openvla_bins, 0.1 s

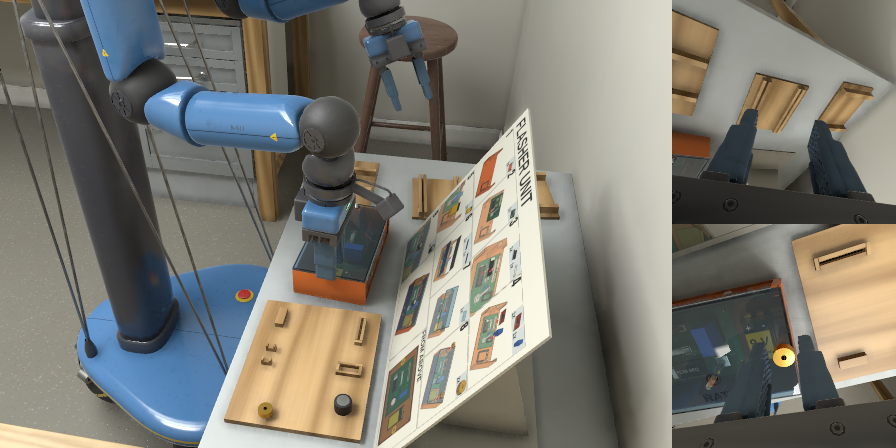R -9 56 944, -1 78 62, -28 59 -75, 27. L 134 -224 1158, 35 86 36, 94 -35 -7, 46. Base. Camera 695, 0 -79 -62

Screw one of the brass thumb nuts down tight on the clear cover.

128 128 128 128 96 103 72 128 128 128 128 128 128 126 128 128 128
